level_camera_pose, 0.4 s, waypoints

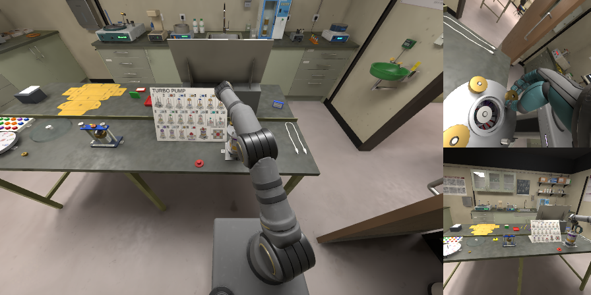R 120 487 509, 4 100 -2, 92 -5 -40, 21, tips 14 22 105, 20 56 105, 6 56 106. Base. Head 0 50. Camera 687, 0 77 64, 100 0 0
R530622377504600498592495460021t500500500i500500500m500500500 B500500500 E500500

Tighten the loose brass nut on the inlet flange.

R530621377505600499599495484029t500495500i500505500m500505500
